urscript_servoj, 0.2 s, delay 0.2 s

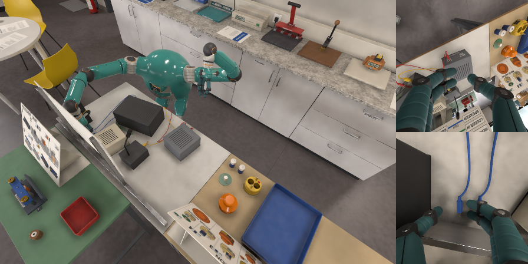R joints 127 65 -88 60 102 -94 -56, 650 -327 892, -1 -6 -100, 21 98 -6, 44, tips 0 -45 146, 12 16 146, -12 16 147. L joints 147 108 -57 110 -70 114 79, 399 380 1157, 48 0 -88, 69 62 37, 19, tips 0 19 145, 12 -18 146, -12 -17 146. Torso joints 328. Base. Camera 1229 518 1931, -58 -11 -81, -23 97 3
servoj([2.2124, 1.1288, -1.5438, 1.0400, 1.7731, -1.6483, -0.9757]) # right
rq_move(165) # right
set_thumb([0.000, -0.045, 0.146]) # right
set_index([0.012, 0.016, 0.146]) # right
set_middle([-0.012, 0.016, 0.147]) # right
servoj([2.5665, 1.8848, -0.9880, 1.9168, -1.2230, 1.9946, 1.3765]) # left
rq_move(216) # left
set_thumb([0.000, 0.019, 0.145]) # left
set_index([0.012, -0.018, 0.146]) # left
set_middle([-0.012, -0.017, 0.146]) # left
set_torso([0.328])
set_base([0.000, 0.000, 0.0000])

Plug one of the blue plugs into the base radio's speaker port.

servoj([2.2096, 1.0616, -1.5655, 1.0151, 1.7344, -1.6583, -0.8899]) # right
set_thumb([0.000, -0.046, 0.146]) # right
set_index([0.012, 0.016, 0.147]) # right
set_index([0.012, -0.017, 0.146]) # left
set_middle([-0.012, -0.018, 0.146]) # left
set_base([0.000, 0.000, -0.0001])
